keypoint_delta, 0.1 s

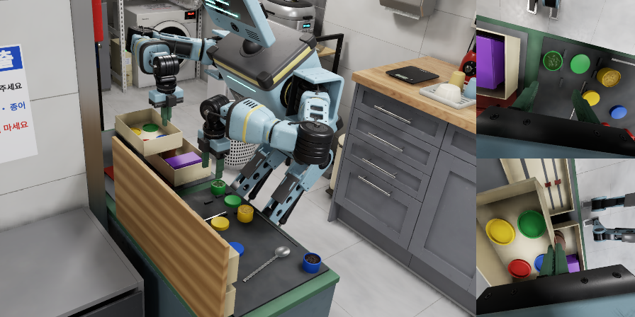R -198 755 1554, 0 100 1, 81 -1 59, 2. L -23 786 1302, 0 100 0, 59 0 -81, 66. Base. Camera 903, 4 49 87, 100 -8 0

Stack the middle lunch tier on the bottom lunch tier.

R560499482504500499497500494 L500500500500500500500500500 B500500500
